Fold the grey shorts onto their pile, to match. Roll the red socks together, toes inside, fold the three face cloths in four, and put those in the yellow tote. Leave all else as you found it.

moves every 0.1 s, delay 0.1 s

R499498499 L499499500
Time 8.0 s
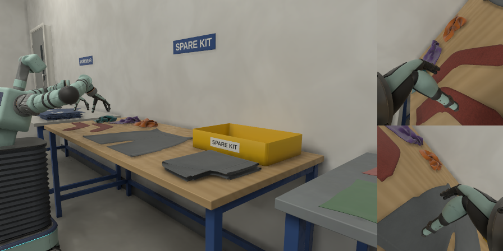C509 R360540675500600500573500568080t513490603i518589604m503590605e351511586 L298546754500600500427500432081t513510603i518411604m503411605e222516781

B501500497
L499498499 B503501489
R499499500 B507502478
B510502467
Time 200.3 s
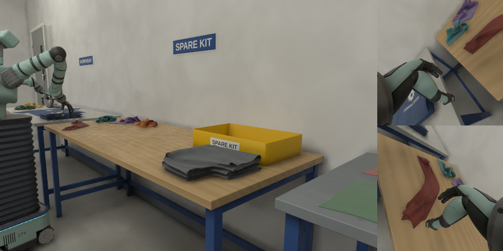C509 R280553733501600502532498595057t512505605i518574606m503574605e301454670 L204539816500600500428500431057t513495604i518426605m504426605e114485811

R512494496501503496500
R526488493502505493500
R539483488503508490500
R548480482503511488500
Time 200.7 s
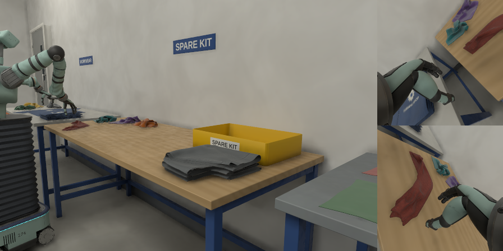C509 R286551732506600504536494593057t512505605i518574606m503574605e301453665 L204540816500600500428500431057t513495604i518426605m504426605e114485811

R552480475503514487500
R551483469502516488500
R544490466501516491500
R533501467500514495500e496547446
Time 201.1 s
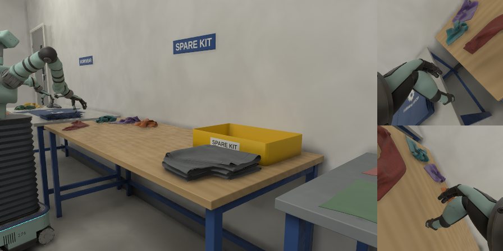C509 R311543720526597505553482582057t512505605i518574606m503574605e300457643 L204539816500600500428500431057t513495604i518426605m504426605e114485811

R518513473499511500500e496559456
R500524486499506505500e497568471
R484531502498500508500e498576487
R469533519498493510500e499581502
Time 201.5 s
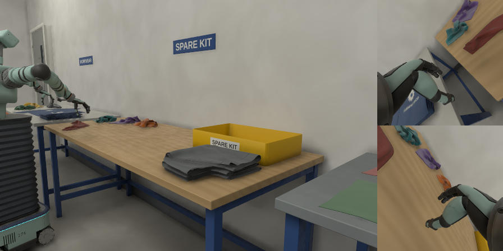C509 R316550711523597501564484575057t512505605i518574606m503574605e298482624 L204539815500600500428500431057t513495604i518426605m504426605e114485811

R458529532498488511500e500575517
R451521539499483511500e498566528
R448515540500481509500e498556534
R451508537501481507500e498543535
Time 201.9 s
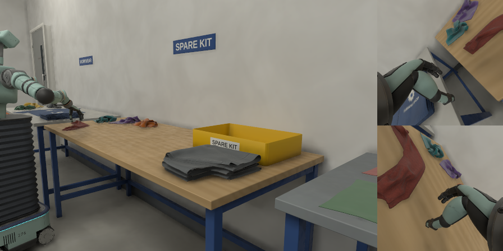C509 R297563726507600501549496587057t512505605i518574606m503574605e298515630 L204539816500600500428500431057t513495604i518426605m504426605e114485811

R458502530501483505500e498531531
R469499521501488503500e498520523
R482499511501493502500e499511513
hold
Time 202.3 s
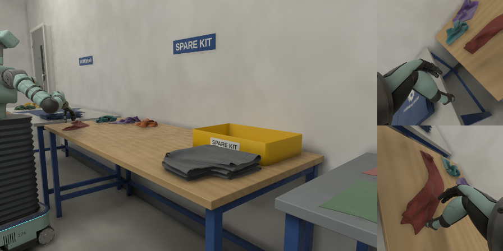C509 R281564738501600502529497596057t512505605i518574606m503574605e297530644 L204539816500600500428500431057t513495604i518426605m504426605e114485811

R499499499
hold
hold
R500504501t500497500i500503500m500503500
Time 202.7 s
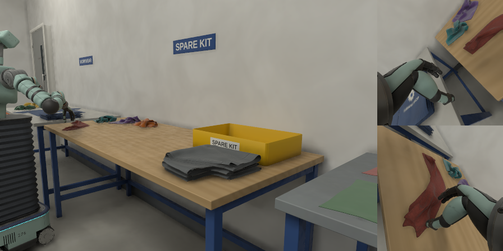C509 R280564738501600503528497596057t512505605i518574606m503574605e297531645 L204539816500600500428500431057t513495604i518426605m504426605e114485811

R500509504
R500513506t500497500m500503500
R501516506
R501516504
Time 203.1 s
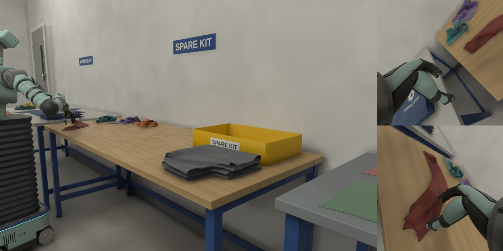C509 R280569740500600502528498596063t512502605i518577606m503577605e296533646 L204539816500600500428500431057t513495604i518426605m504426605e114485811

R500513503
R499511501
R499509500
R500507499
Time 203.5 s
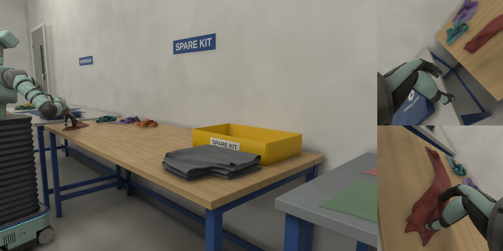C509 R280576742500600502528498596063t512501605i518577606m503578605e293537646 L204539816500600500428500431057t513495604i518426605m504426605e114485811

R500506499
R499505499
R499503499
R500502499
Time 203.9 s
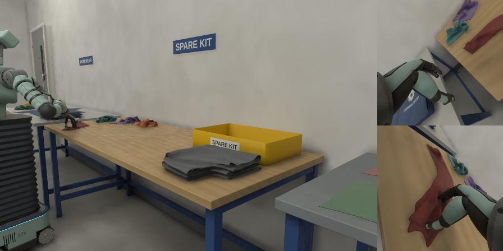C509 R280579742500600503528497596063t512501605i518577606m503578605e292538646 L204539816500600500428500431057t513495604i518426605m504426605e114485811

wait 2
Ri500501499
Rt501499500
hold
Rt501502500i500497500m500497500
Rt500505500i500493500m500495500
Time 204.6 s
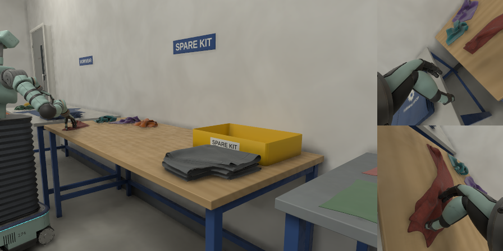C509 R281579742500600502528498596064t513501605i518578605m503578605e292538646 L204539816500600500428500431057t513495604i518426605m504426605e114485811

Rm500495500
Rt500505500i500493500m500495500
Rt500505500i500494500m500495500
Rt500505500i500494500m500495500
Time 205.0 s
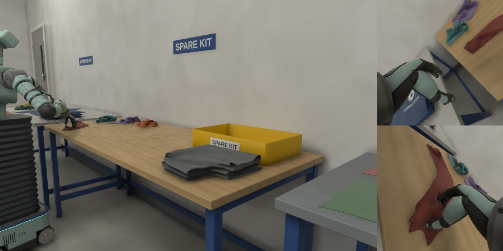C509 R281579742500600502528498596055t512504604i518571605m503572605e292538646 L204539816500600500428500431057t513495604i518426605m504426605e114485811

Rt500506500i500495500m500495500
Ri500495500m500495500
Rt500506500i500495500m500495500
Ri500495500m500495500
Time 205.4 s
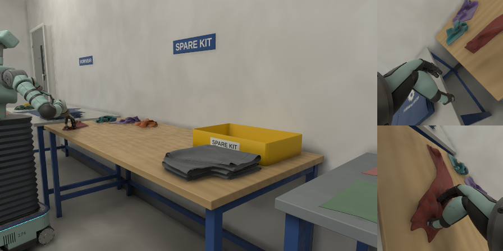C509 R281579742500600502528497596046t512507604i518565605m503567605e292538646 L204539816500600500428500431057t513495604i518426605m504426605e114485811

Rt501506500m500495500
Ri500496500m500496500
Rt501505500i500496500m500496500
Rt500505500i500496500m500496500
Rt500505500i500496500m500496500
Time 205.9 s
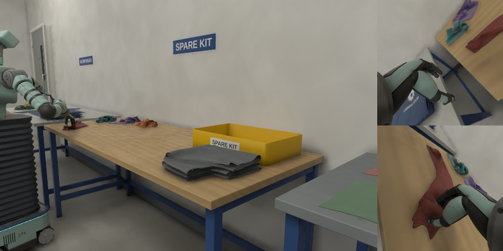C509 R281579742500600503528497596037t512512604i518560605m503561605e292538646 L204539816500600500428500431057t513495604i518426605m504426605e114485811

Rt500505500i500496500m500496500
Rt500505500i500496500m500496500
Rt500505500i500496500m500496500
Rt500505500i500496500m500496500
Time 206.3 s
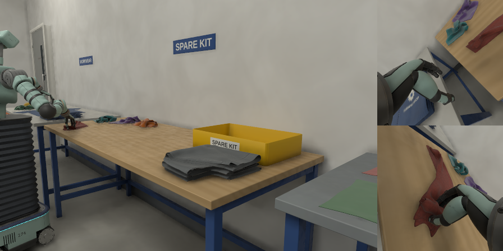C509 R280579742500600503528497596029t512515604i518556605m503557605e292538646 L204539816500600500428500431057t513495604i518426605m504426605e114485811

Rt500505500i500496500m500496500
Rt500505500i500496500m500496500
Rt500506500i500495500m500496500
Rt501506500i500495500m500496500
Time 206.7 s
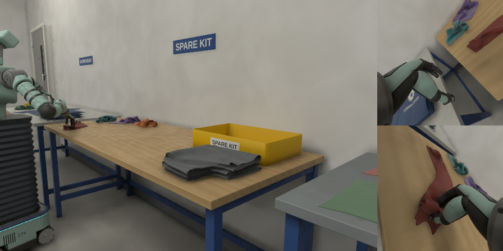C509 R280579742500600503528497596021t512519605i518552605m503553605e292538646 L204539816500600500428500431057t513495604i518426605m504426605e114485811

Rt501506500i500495500m500495500
Rt500506500i500495500m500495500
Rt500506500i500494500m500495500
Rt500507500i500494500m500495500
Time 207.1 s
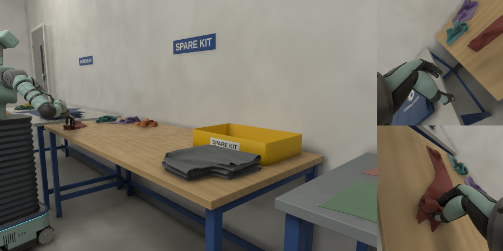C509 R281579742500600503528497596012t513523605i518548606m503549605e292538646 L204539816500600500428500431057t513495604i518426605m504426605e114485811

Rt500508500i500493499m500494500
R500502499t500504499i500493498m500494499
Rt500507499i500496499m500498499
Rt501518495i498490496m501495497
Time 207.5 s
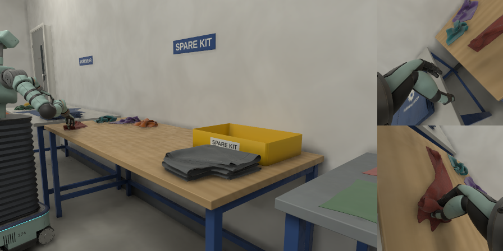C509 R280578742501600503528497596006t513525606i519543606m503544606e292538646 L204539816500600500428500431057t513495604i518426605m504426605e114485811

Rt502528490i497484493m501492496
Rt504533485i497480490m501489495
hold
Rm500490494
hold
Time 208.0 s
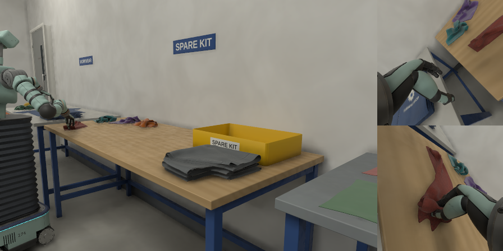C509 R281579742501600503528497596003t513527606i518541605m504543606e292538646 L204539816500600500428500431057t513495604i518426605m504426605e114485811

hold
R500502500499500500500t503532485
Rm503492496
hold
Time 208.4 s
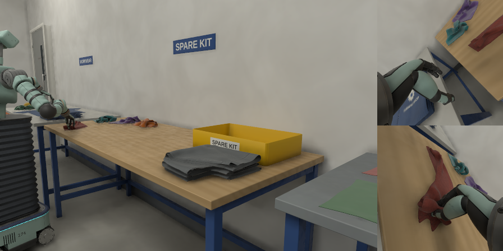C509 R280579742500600502528498596002t513527605i518541605m501542605e292538647 L204539816500600500428500431057t513495604i518426605m504426605e114485811

hold
R500502500m501491495
hold
hold
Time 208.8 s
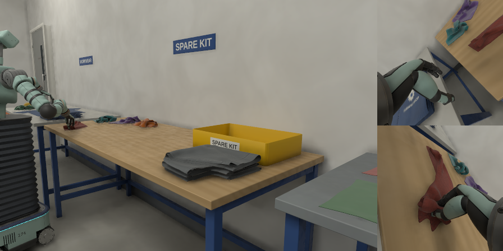C509 R281579742500600502528498596002t513527605i518541605m506543605e292538647 L204539816500600500428500431057t513495604i518426605m504426605e114485811

R500502500
R500502501
hold
hold
R500502501
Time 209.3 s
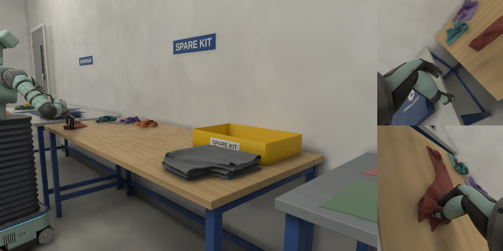C509 R281579742500600501528498596002t513527606i518541605m507542605e292538647 L204539816500600500428500431057t513495604i518426605m504426605e114485811

hold
R500502501
R500502502
hold
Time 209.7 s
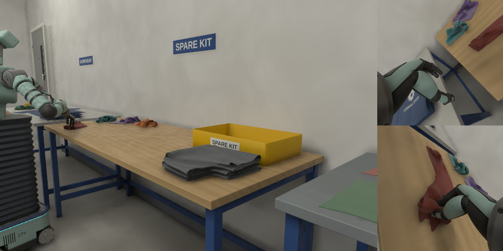C509 R281579743500600501528498596002t513527606i518541605m507542605e292538648 L204539816500600500428500431057t513495604i518426605m504426605e114485811

R501502501
R501502502
R501502502
R501502502
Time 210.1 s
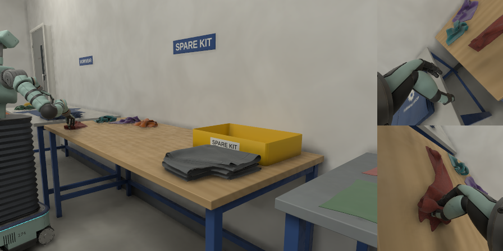C509 R281579744500600501528499596002t513527606i518541605m507542605e292538649 L204539816500600500428500431057t513495604i518426605m504426605e114485811

hold
R500502501
hold
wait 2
R501500501496500501500
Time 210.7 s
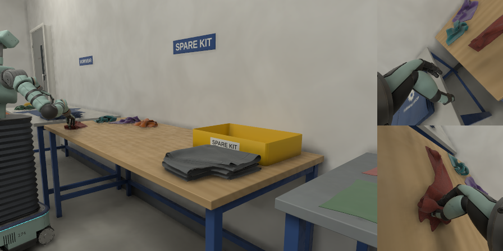C509 R281579745500600501528499596002t513527606i518541605m507542605e292539649 L204539816500600500428500431057t513495604i518426605m504426605e114485811

R501498501493500502500
R501496502489500503500
R500494502485500504500
R500494502484500505500
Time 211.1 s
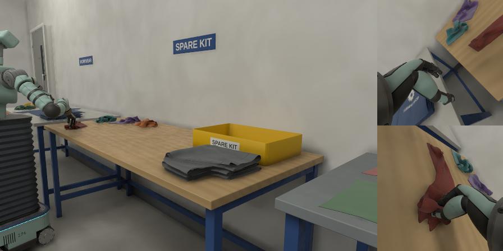C509 R281578745498600491528509596002t513527605i518541605m507542605e295537655 L204539816500600500428500431057t513495604i518426605m504426605e114485811

R500495502484500505500
R500496502484500505500
R501496502484500505500
R501497503484500505500
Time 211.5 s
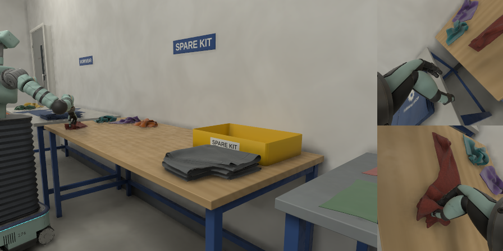C509 R281577745490594467526534590002t513527606i518541605m507542605e300533667 L204539816500600500428500431057t513495604i518426605m504426605e114485811

R500498503484499504500
R500498503484499504500
R500498502484500505500
R501498502484501505500
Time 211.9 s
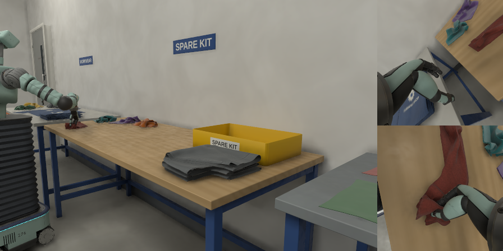C509 R282576746486584448523554581002t513527606i518541605m507542605e303528680 L204539816500600500428500431057t513495604i518426605m504426605e114485811

R501499502484500505500
R501499503485500504500i497481490
R500499503485500504500
R500500502484500505500
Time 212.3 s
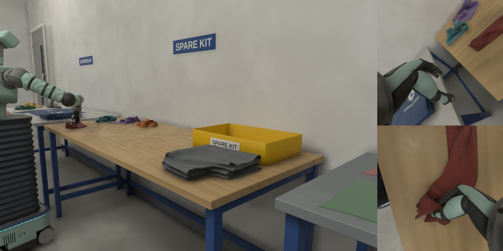C509 R282575747479565427518576563002t513527606i518541605m507542605e303523692 L204539816500600500428500431057t513495604i518426605m504426605e114485811

R500500502485500505500
R501499501488500503500
R501499500491500502500
R500499500
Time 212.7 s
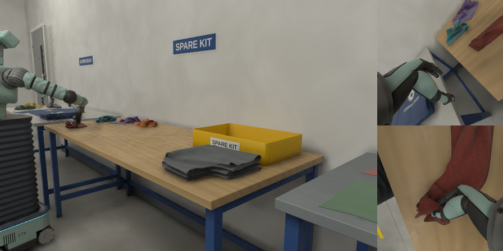C509 R282575747475546415513589544002t513527606i518541605m507542604e300520702 L204539816500600500428500431057t513495604i518426605m504426605e114485811

hold
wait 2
R500498499t503532486
Rt502524490i498489494m497496497
R500497500t501509496i499503499m497506500
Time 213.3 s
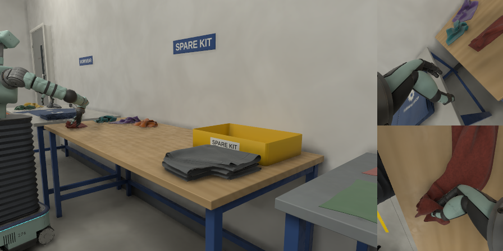C509 R282575748475542413512591541002t513527606i518541605m507542604e299519705 L204539816500600500428500431057t513495604i518426605m504426605e114485811

R500495500t500497499i500514501m499513501
R500495500t500495499i499515500m499513501
R500496500t500493500i498512499m499511500
R500497500t500496500i499505499m498508500
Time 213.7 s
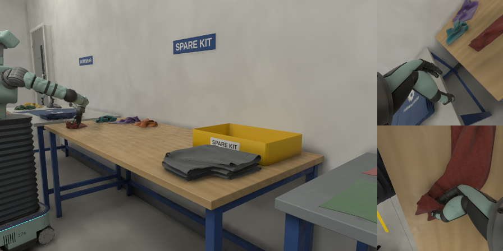C509 R282574748475542413512591541014t513526604i519552606m504552605e299518705 L204539816500600500428500431057t513495604i518426605m504426605e114485811

R500497499i499501500
R500498499i500499500
hold
Rt500501500i500499500
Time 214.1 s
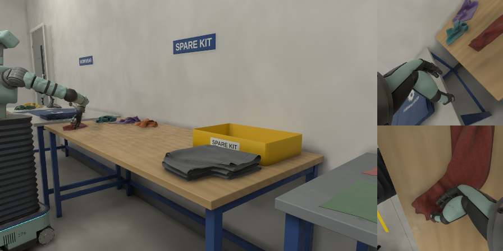C509 R282573748475542413512591541023t513522604i517557605m503559605e300518705 L204539816500600500428500431057t513495604i518426605m504426605e114485811

Rm500501500
Rm500500501
Rm501500501
R500499500m501500501
R501498505502500500500m501499500e496504503
R503496510504500499500e495504505
R505494515507499498500
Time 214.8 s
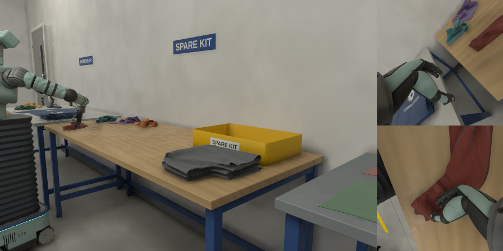C509 R283573750475544414512590542021t513523604i517556605m504557606e299518706 L204539816500600500428500431057t513495604i518426605m504426605e114485811

R506492518510499497500m500499500
R504492513511500496500
R501491506512500496500
R500490501514500496500
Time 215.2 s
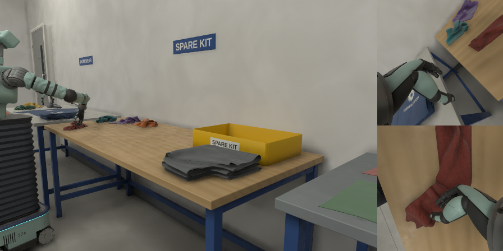C509 R285571757477555420515583553021t513523604i517556605m504556605e299518706 L204540816500600500428500431057t513495604i518426605m504426605e114485811

R500489498515500496500
R500489496516500496500
R499489496516500496500
R499490496515500496500e503510477
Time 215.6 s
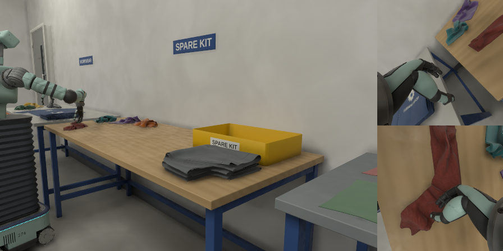C509 R285568758481571432520570568021t513523604i517556605m504556605e303520697 L204539816500600500428500431057t513495604i518426605m504426605e114485811

R499492496515500496500
R499495496515500496500
R498496495515500495500
R498497494515500495500
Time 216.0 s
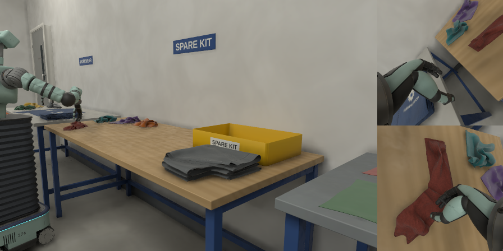C509 R285565757487588454524548584021t513523604i517556605m504556605e304524686 L204539816500600500428500431057t513495604i518426605m504426605e114485811

R498497492515500496500
R497497491516500496500
R497498490516500496500
R497498489515500496500
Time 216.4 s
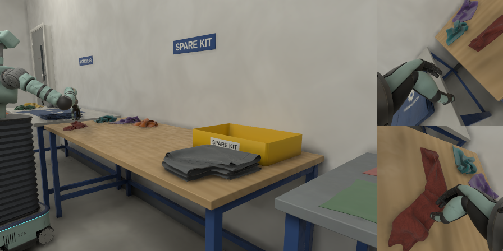C509 R284564755493597476526525593021t513523604i517556605m504556605e303529674 L204539816500600500428500431057t513495604i518426605m504426605e114485811

R497498489515500495500
R496499488515500495500
R496499487515500496500
R497499489513500497500
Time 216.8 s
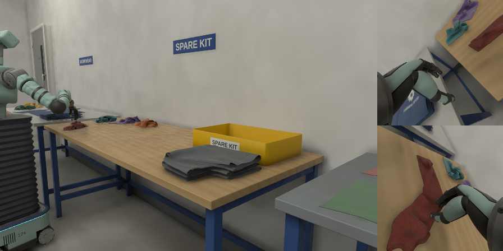C509 R283564751500600499527501596021t513523604i517556605m504556605e299533659 L204539816500600500428500431057t513495604i518426605m504426605e114485811

R497500492509500497500
R498500495
R499499498501500500500
hold
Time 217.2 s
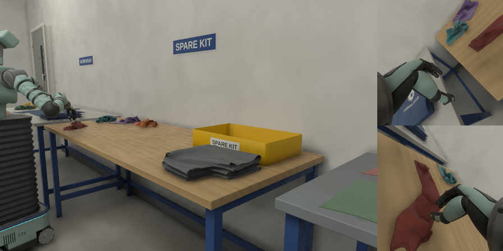C509 R282564748504599513527486595021t513523604i517556605m504556605e295536650 L204539816500600500428500431057t513495604i518426605m504426605e114485811

hold
hold
Lt514492501i501492499m500497501
Lt536475496i502479494m500486501
